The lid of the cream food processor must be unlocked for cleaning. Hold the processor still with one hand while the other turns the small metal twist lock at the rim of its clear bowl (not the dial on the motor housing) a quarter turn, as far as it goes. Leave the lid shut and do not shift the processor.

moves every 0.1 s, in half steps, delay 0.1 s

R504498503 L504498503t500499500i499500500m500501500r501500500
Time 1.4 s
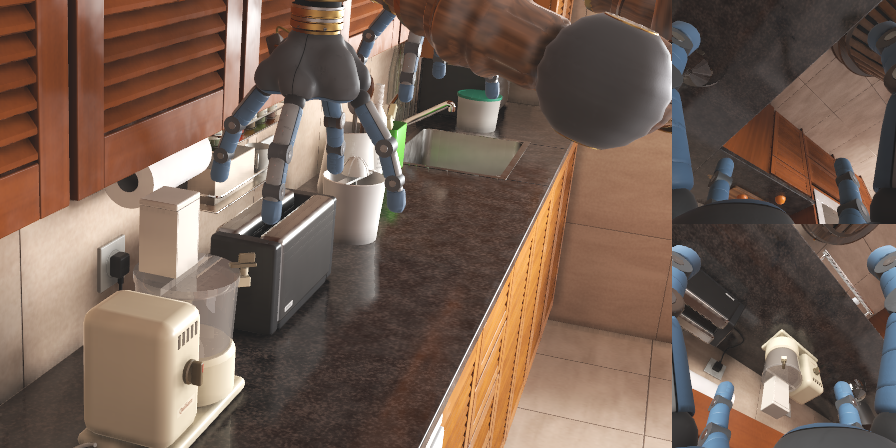C519 R539574648500600500469500405195t500390679i609500679m500609679r391500679e579521743 L497587537500600500531500595195t500610679i610500679m500390679r390500679e558535455

R498504500500504502500t500506500i494500500m500494500r506500500 L501504504500502502500t500494500i494500500m500506500r506500500
R490512497498508502500t500512500i489500500m500489500r511500500 L501512508501508506500t500488500i488500500m500512500r512500500
R483522493495516503500t500511500i489500500m500489500r511500500 L498522512503514510500t500489500i488500500m500512500r512500500
R477530491495524505500t500509500i489500500m500489500r511500500 L493532517504518515500t500491500i489500500m500511500r511500500
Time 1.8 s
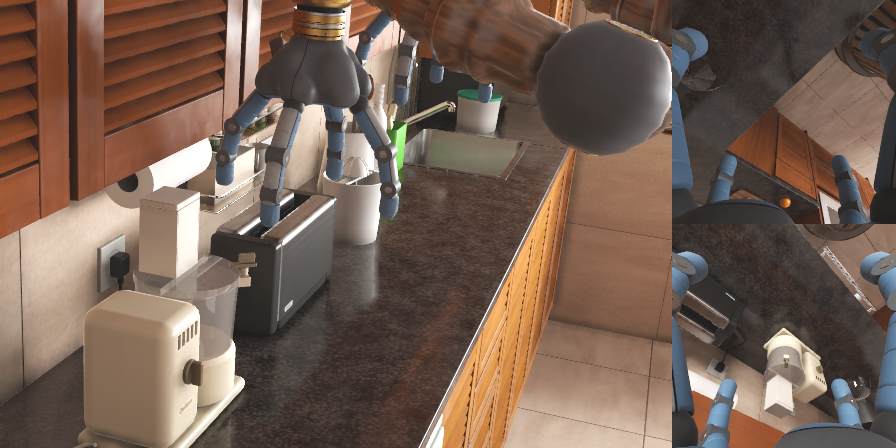C519 R536577647499600498462498407178t500401679i599500679m500599679r401500679e578523742 L496590538496600501536500593177t500599679i598500679m500402679r402500679e559538454

R475534490495526505500t500506500i489500500m500489500r511500500 L491536521504522517500t500494500i489500500m500511500r511500500
R475536488493528505500t500505500i489500500m500489500r511500500 L487536520503524519500t500495500i489500500m500511500r511500500
R475538488493528507500t500505500i489500500m500489500r511500500e494516499 L485536520505522519500t500495500i489500500m500511500r511500500
R477540489493528507500t500507500i489500500m500489500r511500500 L485534522506522517500t500493500i489500500m500511500r511500500
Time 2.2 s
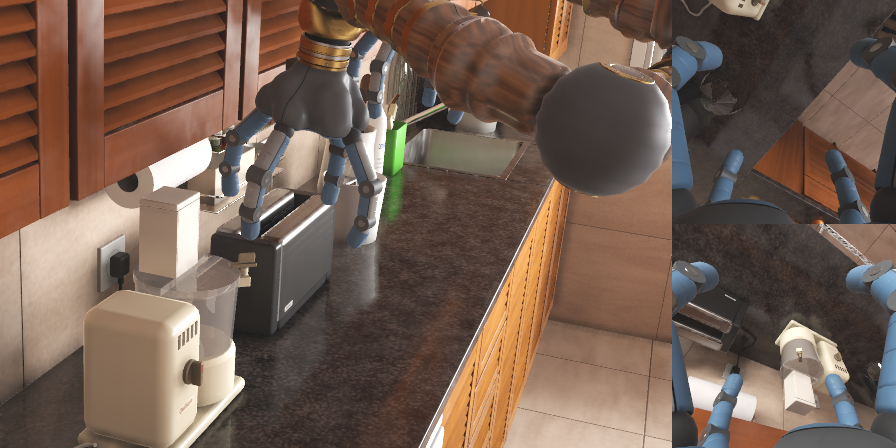C519 R530585644495600495444493417158t500409679i586500679m500586679r414500679e576526742 L492598542484599506551503586157t500591679i585500679m500414679r415500679e560547453

R480538487493528507500t500508500i489500500m500489500r511500500 L484532524504522517500t500492500i489500500m500511500r511500500
R480540485493528507500t500508500i489500500m500489500r511500500 L482530524503522519500t500491500i488500500m500512500r512500500e502534500
R482540487495528507500t500508500i489500500m500489500r511500500 L478528523505522519500t500491500i488500500m500512500r512500500
R482540487495528505500t500509500i489500500m500489500r511500500 L477528523506522517500t500491500i488500500m500512500r512500500
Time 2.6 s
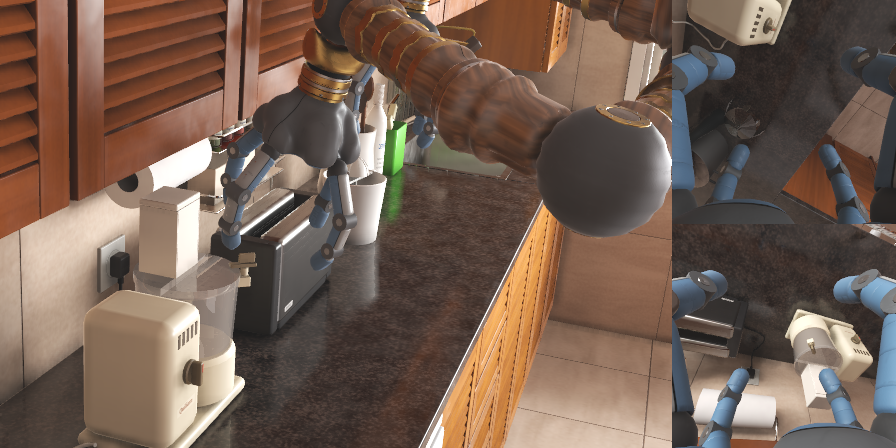C519 R524594641489599493428487432135t500419679i573500679m500573679r427500679e574530741 L487605547473595512564509576132t500580679i572500679m500428679r428500679e561555452

R482540485493528505500t500509500i488500500m500488500r512500500 L477528523506524517500t500491500i488500500m500512500r512500500
R482540485493528507500t500509500i488500500m500488500r512500500e489520492 L475526523503524519500t500491500i488500500m500512500r512500500
R482540485493528507500t500510500i488500500m500488500r512500500e489520492 L475524523503522519500t500490500i495500500m500505500r505500500
R480538485493528507500t500511500i487500500m500487500r513500500e487520490 L475522523505522519500t500488500i495500500m500505500r505500500
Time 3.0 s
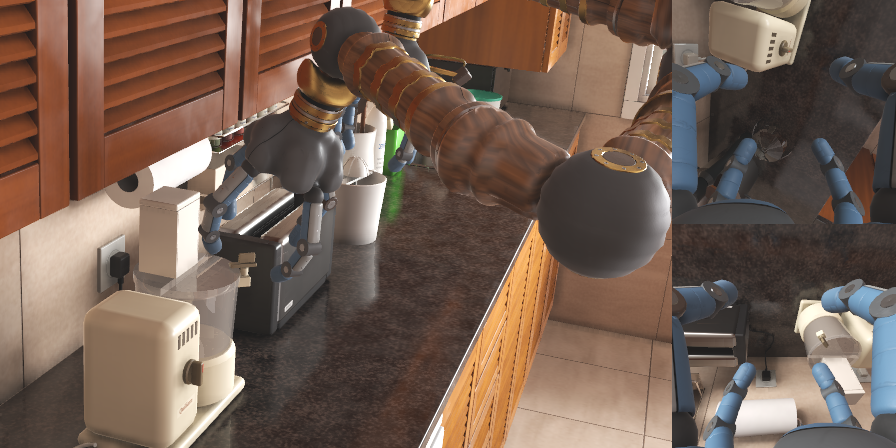C519 R519603637483598491416481450109t500430679i559500679m500559679r441500679e572535739 L480611553464591521575515564108t500569679i559500679m500441679r441500679e562565452

R480538487493528507500t500512500i487500500m500487500r513500500 L473522522505522519500t500488500i496500500m500504500r504500500
R480538485495528507500t500512500i487500500m500487500r513500500 L470520524505522519500t500499499i497500499m500503499r503500499e503536507
R478538485495528505500t500513500i487500500m500487500r513500500 L470520524504522517500t500491498i483500496m500517496r517500496
R476538486493528505500t500513499i487500499m500487499r513500499 L470520524506522517500t500496500i499500500m500501500r501500500
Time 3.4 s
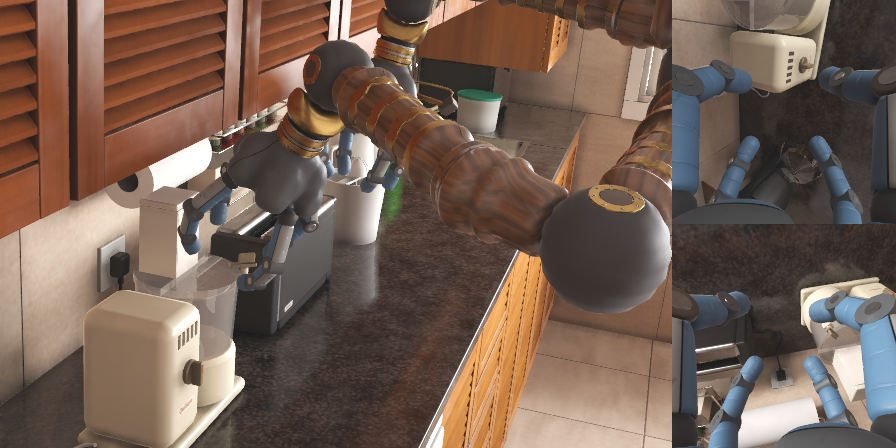C519 R514612633478597491408476470078t500446679i544500679m500544679r456500679e568539736 L473616558457585530583524551093t500560678i553500678m500447678r447500678e564572453

R474536486493528507500t500513499i487500499m500487499r513500499 L468518524505522519500t500491499i490500498m500510498r510500498
R474534486495528507500t500513500i487500500m500487500r513500500 L468516524505522519500t500499501i507500502m500493502r493500502
R472532486495528507500t500512500i495500500m500495500r505500500 L468514524504522517500e497528510
R470530486493528507500t500512500i495500500m500495500r505500500 L466516523504522517500t500502501e495524509
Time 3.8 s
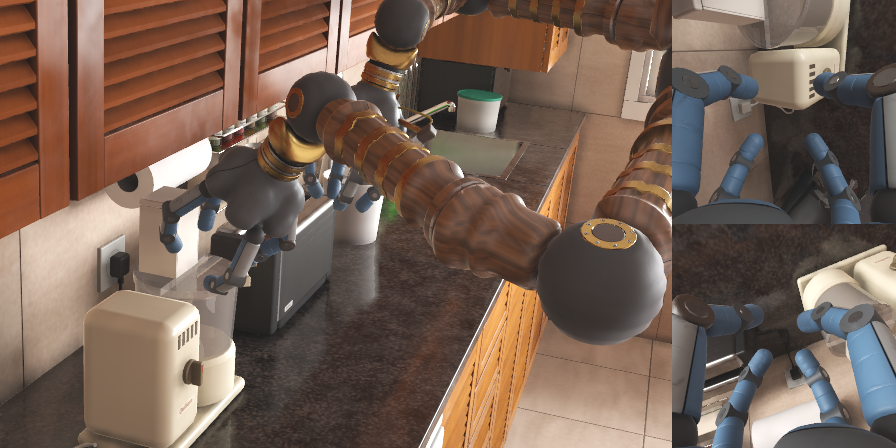C519 R507620630472596493405471492048t500462679i530500679m500530679r470500679e564546732 L465620563453578541587533537086t500554679i552500679m500448679r448500679e564580455

R465526489493528507500t500506500i498500499m500498499r502500499 L466514523505522519500e494526511
R463524489493528507500t500507497i485500494m500485494r515500494 L467514521505522519500
R461522488495528507500t500502500i498500500m500498500r502500500e480518473 L467512521506522517500
R459518488495528507500t500504498i496500498m500496498r504500498e480516471 L464512523506522517500e493516509
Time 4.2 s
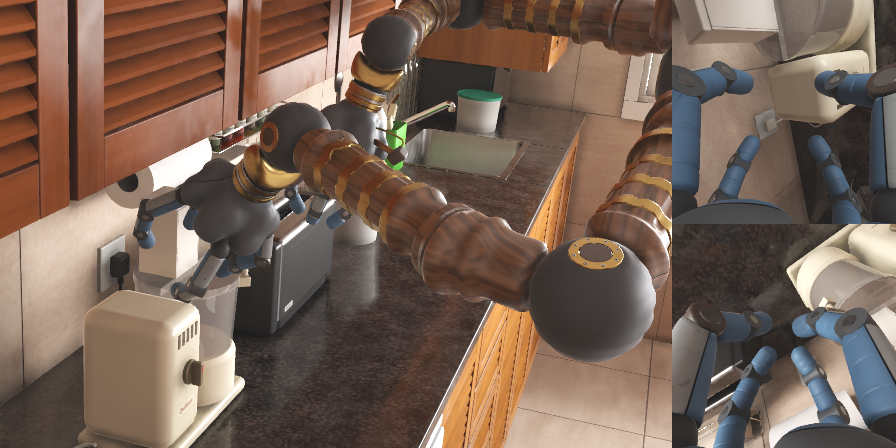C519 R498626627466594495407467514030t500471677i521500676m500521676r479500676e561551727 L456623568451570552587544523089t500554679i554500679m500446679r446500679e563585457

R459512488493528505500t500514494i484500491m500484491r516500491e482520471 L466514523503522519500e485522518
R457510490493528505500t500500501i504500502m500504502r496500502e482520469 L466514523503522519500e485526520
R459510492495524505500t500500501i499500500m500499500r501500500e482518469 L470516524504520515500
R461510490497516506500t500507497i491500495m500491495r509500495e484514471 L473514520504516513500
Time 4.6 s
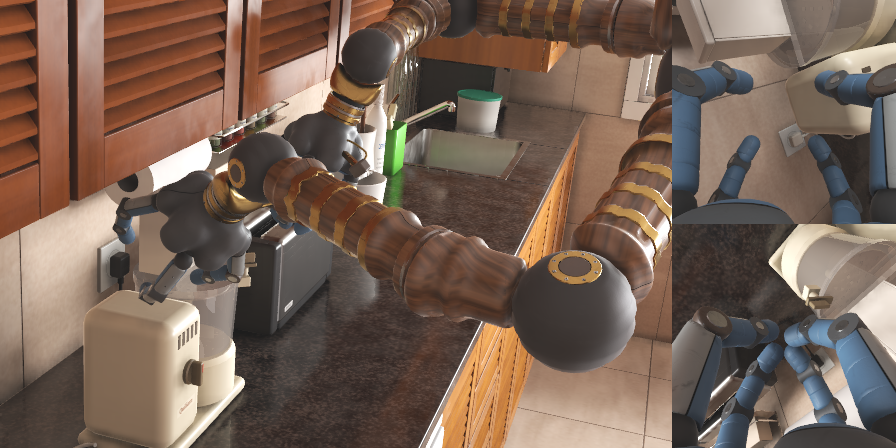C519 R488629625463593498412465534025t500475677i520500676m500520676r480500676e557554721 L448627573452563562584554510089t500554679i554500679m500446679r446500679e560589460

R469510490497508504500t500498502i507500503m500507503r493500503 L479516519
R479510489 L486514516501502504500
R491508493500502502500 L494510511
R498502498 L501502506500500500500
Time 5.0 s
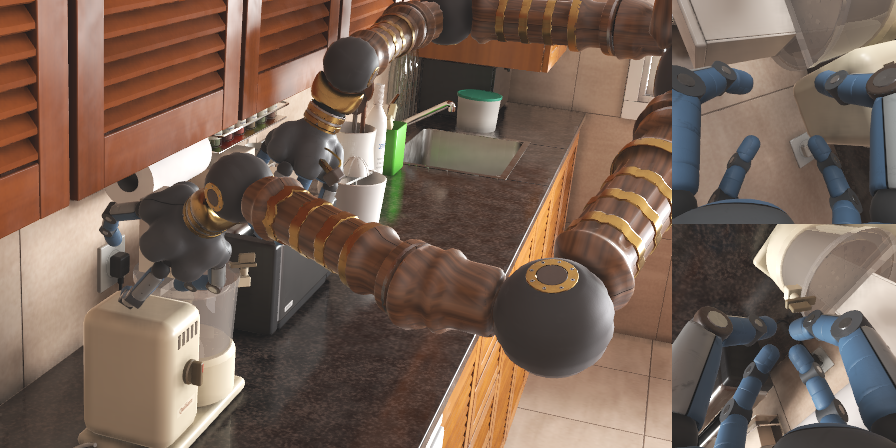C519 R482632622462592499414465538031t500474679i525500678m500525678r475500678e555557716 L444630577452560564582557508089t500554679i554500679m500446679r446500679e558592464

hold
hold
hold
hold
L504498503
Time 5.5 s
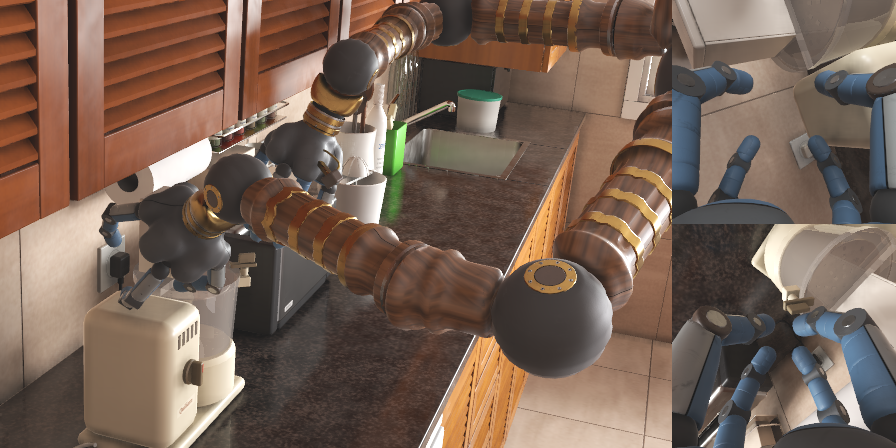C519 R482632622461592499415464538034t500473679i526500679m500526679r474500679e555557716 L444630577453560564582556508089t500554679i554500679m500446679r446500679e557592464

R506498503 L506496503
hold
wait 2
L504500503
L504510503
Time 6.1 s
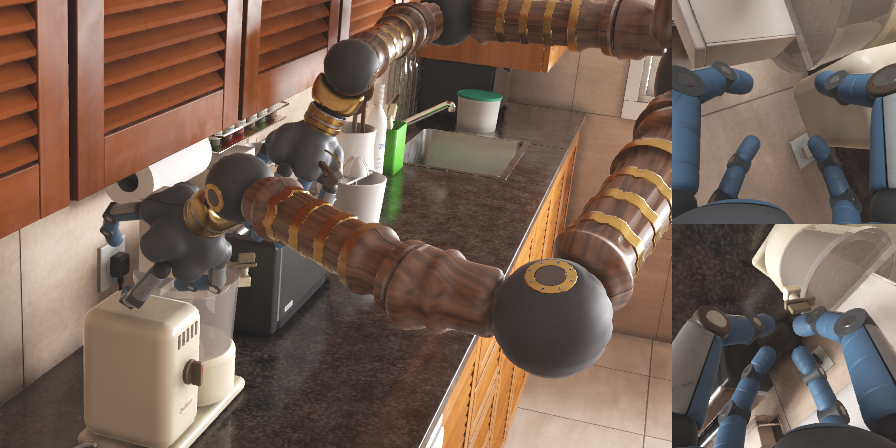C519 R482632622461592499415464538034t500473679i526500679m500526679r474500679e555557717 L445630577453560564582556508089t500554679i554500679m500446679r446500679e558592464

L504522503
L502524500
L502522500
L502518500
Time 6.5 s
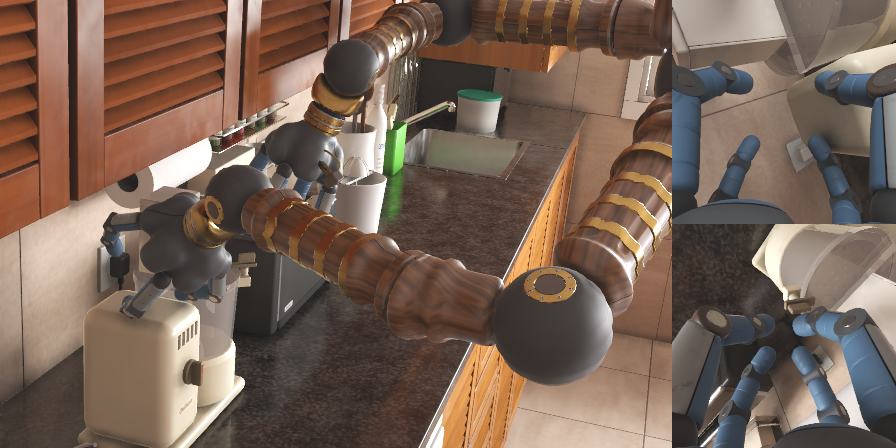C519 R482632622461592499415464538034t500473679i526500679m500526679r474500679e555557717 L444635577453560565582556508088t500553679i554500679m500446679r446500679e559595465

L502518500
L502516502t500505501
L500516502t500507502r496505501
Lt500509502
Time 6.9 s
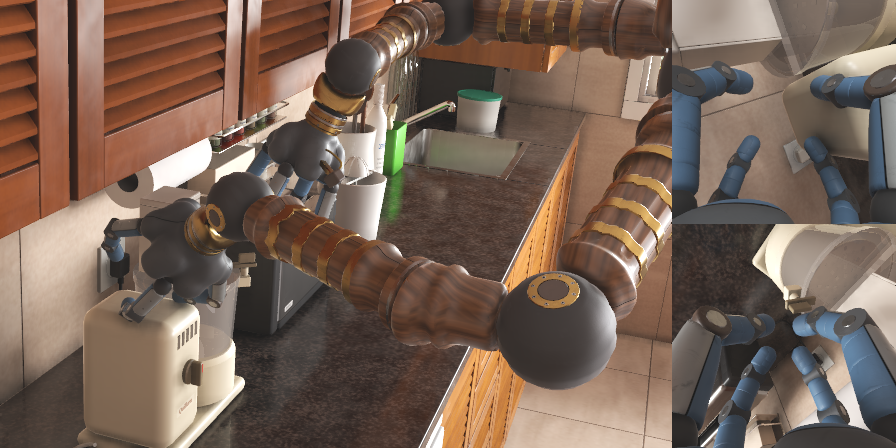C519 R482631622461592499415464538034t500473679i526500679m500526679r474500679e555557716 L445636577453560565582556508083t500548677i554500679m500446679r448496678e559596465

Lt500511503r495507501
Lt500512503r494508501
Lt500513503r493508501
R500498500 Lt500514503r493509501
R497498490 L502518502t500515504r492510502
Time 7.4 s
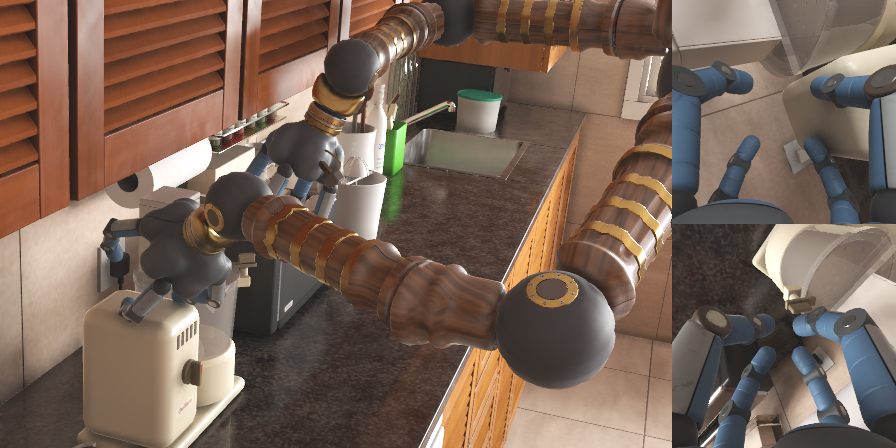C519 R482632622461592499415464538034t500473679i526500679m500526679r474500679e555557716 L445636577453560565582556508084t500549677i554500679m500446679r448496678e558596465

R493502479500498500500 Lt500516504r491510502
R488510474 Lt500517504r491511502
R483518475e486508470 Lt500518504r490511502
R484526482 Lt500519504r490511502
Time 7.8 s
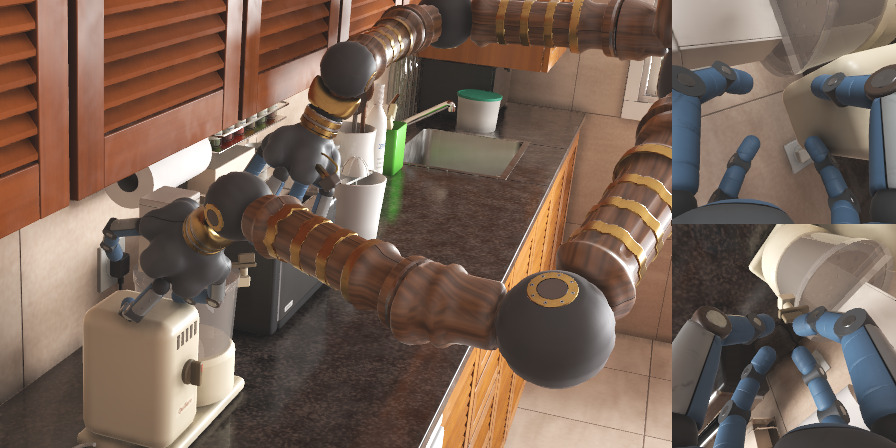C519 R480633618461592499414464537034t500473679i526500679m500526679r474500679e552558711 L445635577453560565582556508085t500550678i554500679m500446679r448497678e558596465

R485528492 Lt500520504r489512502
R488526498 L504520503t500520503r488511502
R490522501 L504518503t500521503r488511502
R494516501 Lt500521503r487511502
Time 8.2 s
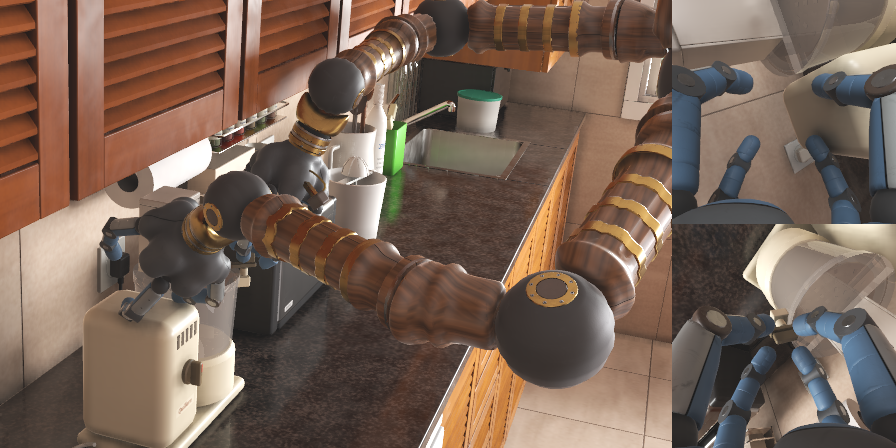C519 R476639616461592499414464537034t500473679i526500679m500526679r474500679e551562708 L444635577453560565582556508086t500551678i554500679m500446679r448499678e558595465

R498510502 Lt500522503
Lr486510502
Lt500522503
L506518503r485510502
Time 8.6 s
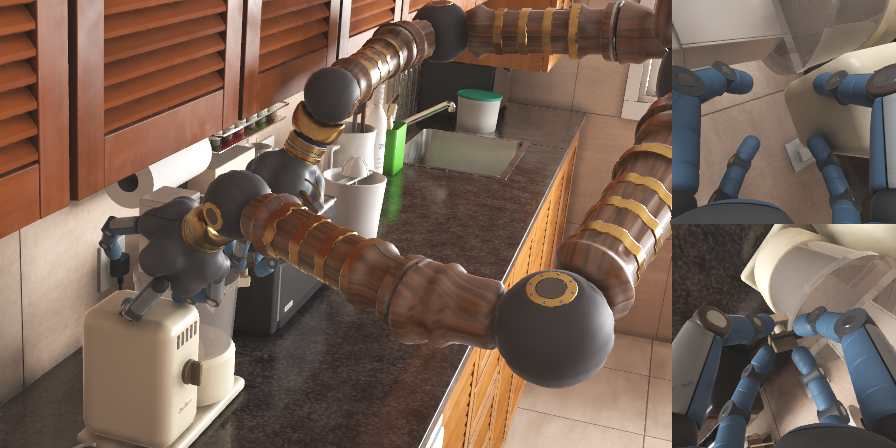C519 R476641616461592499414464537034t500473679i526500679m500526679r474500679e551563708 L444635577452560565582557508087t500553678i554500679m500446679r448501679e558595465

hold
Rt500504500i497500500m500497500r503500500 Lr484509502
Rt500509500i491500500m500491500r509500500 Lr484508501
Rt500512500i488500500m500488500r512500500 Lt500521502r483508501
Rt500503498i495500498m500495498r505500498
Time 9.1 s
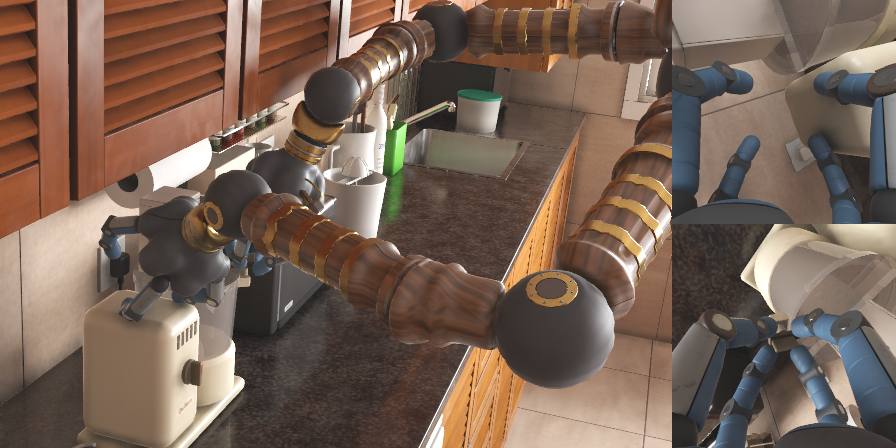C519 R476641616461592499414464537021t500480680i520500679m500520679r480500680e551563708 L444635577452559565582557508088t500553678i554500679m500446679r447501678e558595465

Rt500507495i490500493m500490493r511500493 Lr483507502
Rt500514490i483500488m500482487r520499486 Lr483507502
R500498500502498500500t500518489i479501486m501479486r523499485 Lt500520503
R502498500506486501500r520497487e497488495 Lr482507502
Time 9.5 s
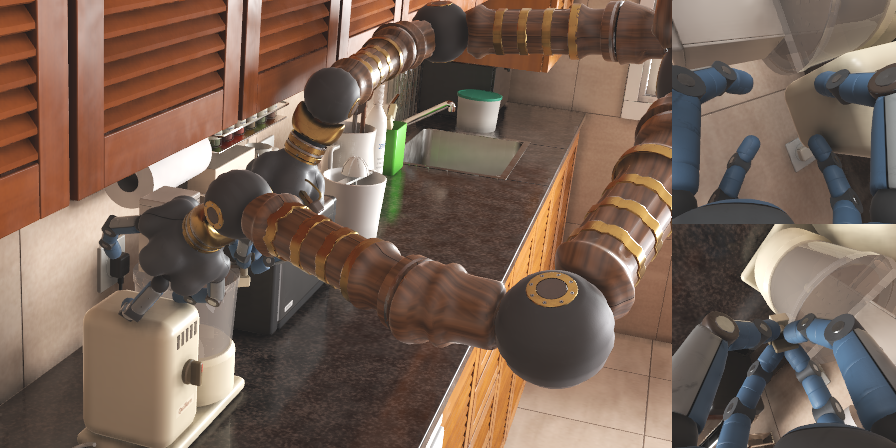C519 R476641616461592499414464537014t500482677i513497675m498515676r487504674e551563708 L444635577452560564582557508088t500554678i554500679m500446679r447501678e558595465

R502498502512472502500t500518489i481505488m503479487r516494490 L506518503t500519503r482506502
R502496502518458501500i483506489m504479487r516493490
R499496504522446501500t500517490i485506490m506479487r517492490e496472497 Lr481506502
R499498506524442501500i491505494m509478485 Lr481505502
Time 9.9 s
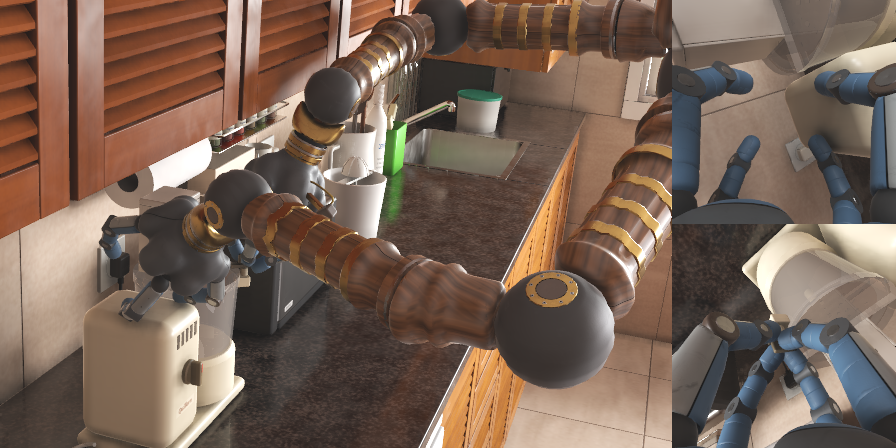C519 R476641615461592498408461506013t500483677i507497672m495516676r486503675e550558707 L444635577452559565582557508089t500554678i554500679m500446679r447501678e558596465

R501498504524444501500t500516490m509478485r519492488 Lt500518503
R499498504526444502500e495468491
R499498504526444502500i491507495m510478485r520491487
R500498502524446501500 Lt500517503r481505503
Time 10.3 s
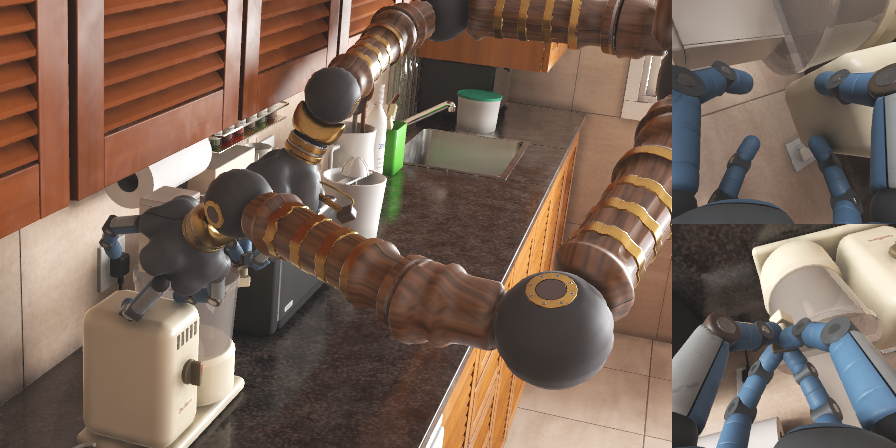C519 R476641616461592498416463461012t500484676i508497671m494516676r484503677e550552707 L444635577452560564582557508089t500554678i554500679m500446679r446501678e558596465

R500498502524448501500t499516490i491508495m512478485r522491485e495478489
R500498502524448501500 Lr480504503
R500500502524448501500t500514491i486502491m506478485r523498484e496474487
R500498502526448504500 Lt500515503r481504502
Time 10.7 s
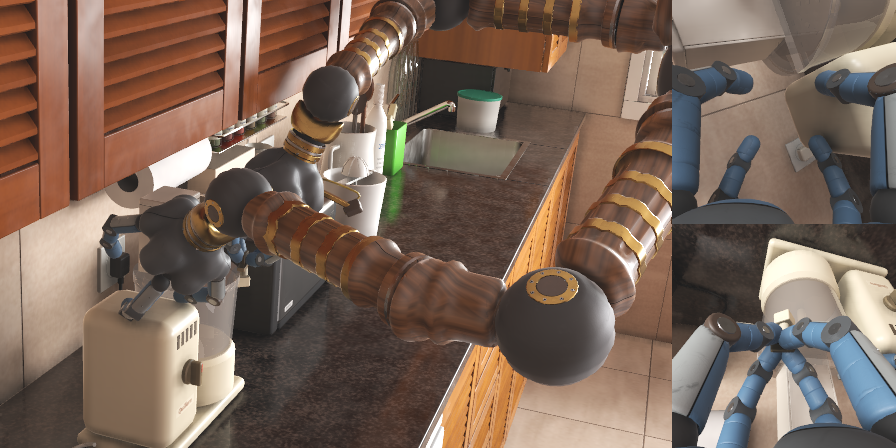C519 R476641616462592497438472426011t500485676i508498671m493515676r483502677e550547706 L444635577452560564582557508089t500554678i554500679m500446679r445500679e558595465

R500498502526448504500i487502493m508479486
R500498502524448503500e494476483
R500498500524450503500 L504518503t500515502
R500498500520460503500
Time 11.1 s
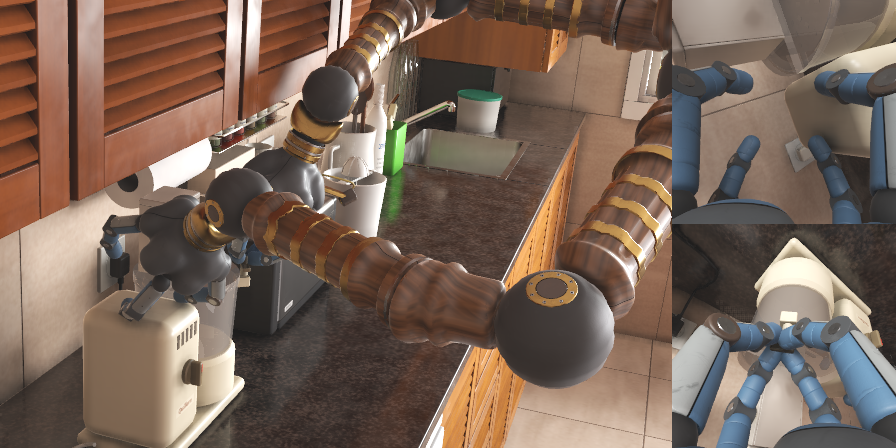C519 R475641616462592498472487405010t500485676i508497671m493514675r484502677e549542704 L444635577452560564582557508089t500554679i554500679m500446679r445500679e558595465

R500498498514472502500i487503492m507479487
R500500498506484503500t500511493i490503494m507483489r519498487
Rt500513492i487503492m508481488r521499486 Lt500514502
R502500498500500502500t500514492i486502491m508480487r522500485
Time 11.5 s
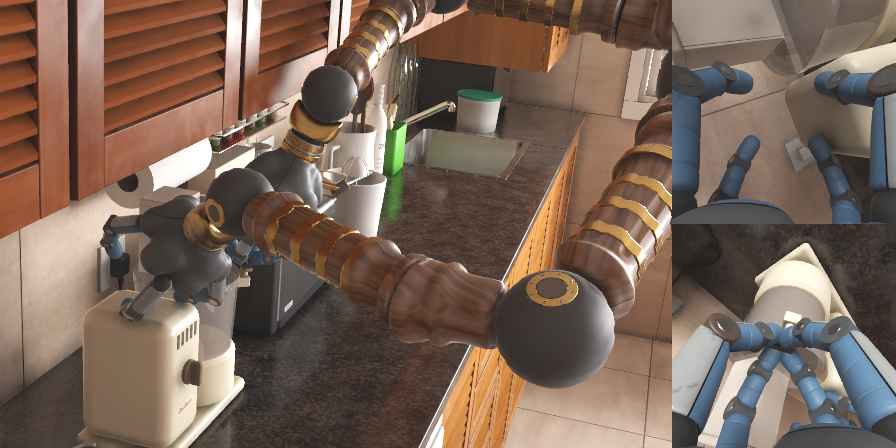C519 R475641616462592499485493401009t500485676i508497671m492514675r484501677e549541703 L445635577452560564582557508088t500554678i554500679m500446679r445500679e558595465

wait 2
R502498498t500510494i490501494m504485491r516500490
Rt500503498i497500498m502496497r505500497
R502496498t500499500i501500500m500501500r499500500 L504514503
R504494499t500498500i502500500m500501500r499500500 L504512503
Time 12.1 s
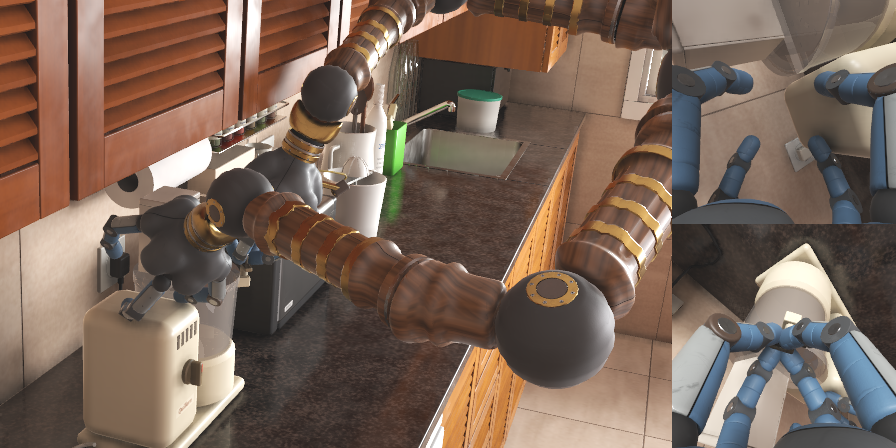C519 R475641616462592500485493401011t500485676i508497671m492515675r483501677e549540703 L445635577452560564582557508088t500554678i554500679m500446679r445500679e558595465

Rt500498500i502500500m500502500r498500500 L504506501t500513503
R504494501t500498499i503500500m500502499r498500499 L504498501t500512502r482505501
R506492501t500493500i509500502m502508500r493500500 L504490503
R508490501t500484501i519501505m505517502r486500501 L504486501t500507501r488505501
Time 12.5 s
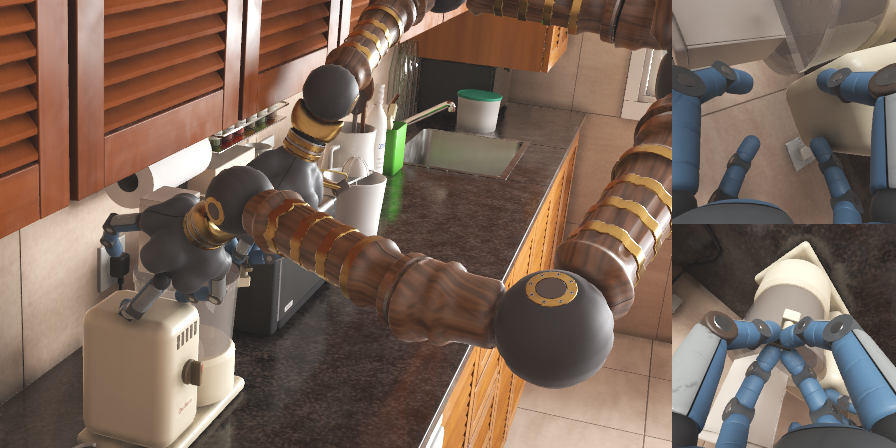C519 R475640616461592499485493401017t500481676i511498671m491517675r481501677e549540703 L444633577452560564582557508095t500560680i554500679m500446679r438501680e558595464

R512484502t500480502i525502506m507521503r481499501e502488500 L509480495t500491498i491500497m500509497r510500498e499486496
R518476503t500480502i527502505m506522503r480499501e502480500 L518476488t500474494i474500492m500526492r533498492
R528468500t500482501i525501503m503520502r480499501 L531474478t500464488i460500483m500540483r551496482
R540464500t500484501i520501502m502517501r482500501 L543474468t500502501i510500503m500490503r500498501
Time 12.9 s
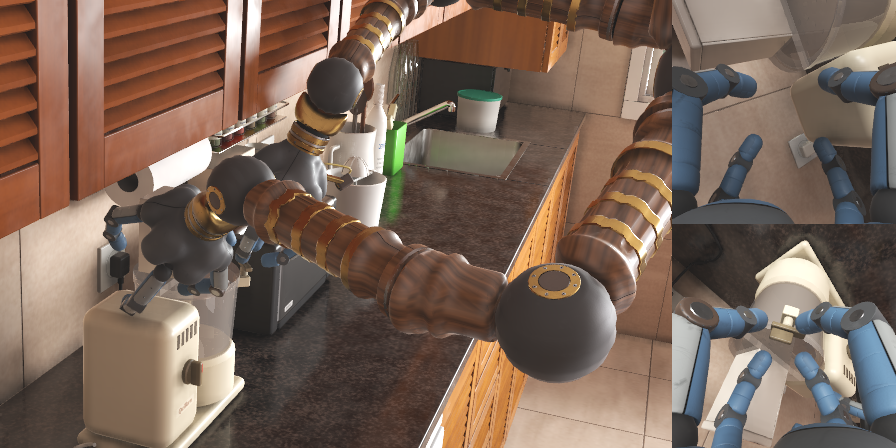C519 R478636616461592499485493401062t500458678i538499677m499540678r460500678e550535705 L447630575453560564582556508065t500547676i539500674m500461674r454501676e561592461

R561462497 L559476456
R578462495m501506500e512470514 L572480446e570492460
R586466492e510468512 L577480440e579488457
R586468494e511470510 L575476440e578488463
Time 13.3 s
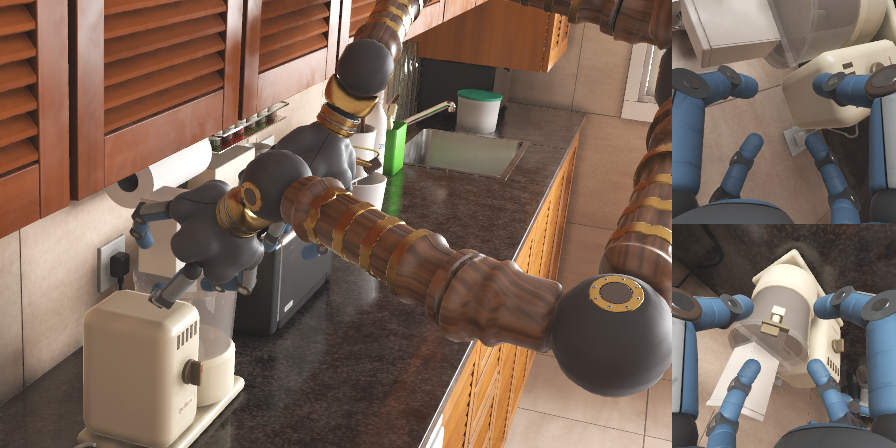C519 R491628615461592499485492401089t500445679i554500679m500554679r446500679e553528709 L460625564452560564582557508087t500554679i553500679m500447679r447500679e577591453

R576470495i501500500m500501500e509476507 L568476449i501500500m500499500
R561470497e507478505 L555478457
R545478498e504484501 L541486467
R533488499 L529492478
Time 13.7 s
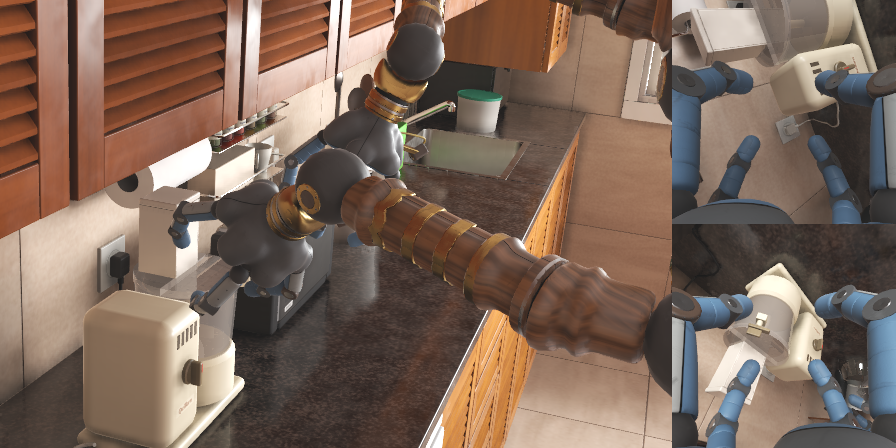C519 R506621613461592499485492401090t500445679i554500679m500555679r446500679e555522711 L473620553452560564582557508090t500555679i554500679m500446679r446500679e592588447

R518494501 L518496490
R508496501500500500500
hold
hold
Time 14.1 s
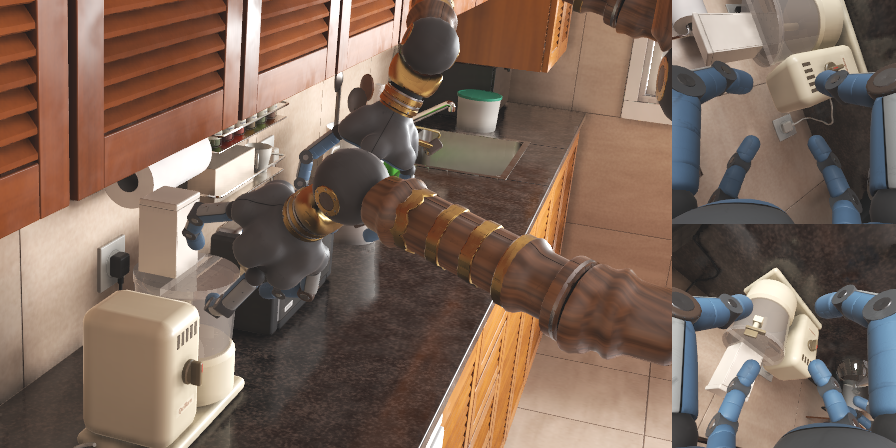C519 R509620613461592499485492401090t500445679i555500679m500555679r446500679e556522711 L476620551452560564582557508090t500555679i555500679m500445679r446500679e594588446

hold
hold
hold
hold
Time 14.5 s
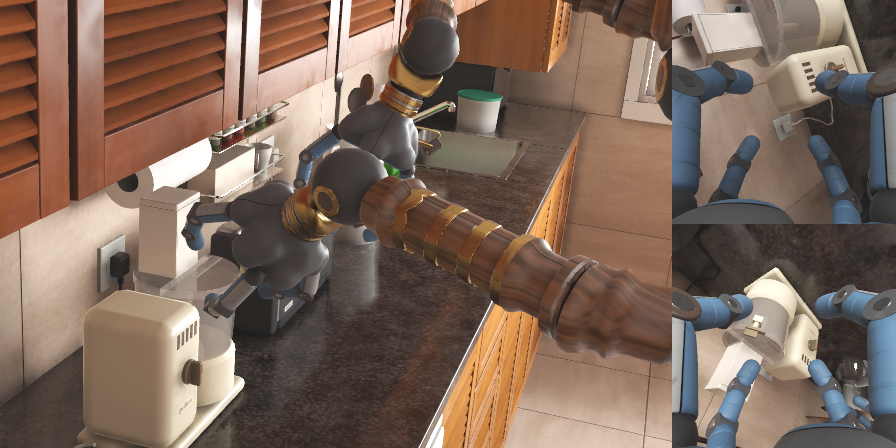C519 R509620613461592499485492401090t500445679i555500679m500555679r446500679e556522711 L476620551453560564582556508090t500555679i555500679m500445679r446500679e594588446

hold
hold
hold
hold
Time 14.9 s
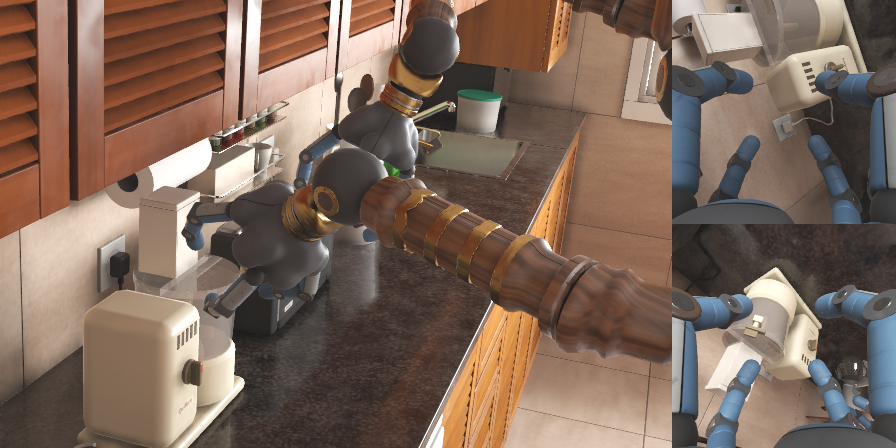C519 R509620613461592499485492401090t500445679i555500679m500555679r446500679e556522711 L475620551453560564582556508090t500555679i555500679m500445679r446500679e594588446

done
